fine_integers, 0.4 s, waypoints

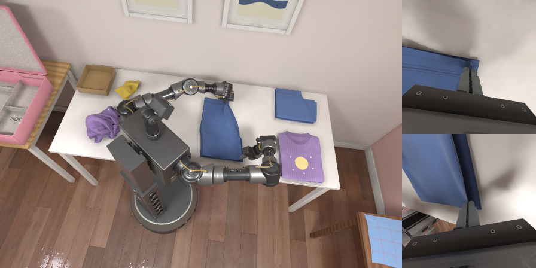R 454 -331 835, -30 40 -87, 57 -65 -50, 2. L 707 36 839, 29 11 -95, 58 -81 8, 3. Base. Camera -252 -567 2344, 37 31 -88, 70 -71 4
45364,-33126,83529,-24665,-9139,1966,223,70698,3627,83924,-29343,-9677,-4834,313,0,0,0

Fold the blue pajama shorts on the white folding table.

45928,-33830,82524,-23905,-8834,2241,61,71139,3142,83071,-29335,-9675,-4854,0,6,0,0
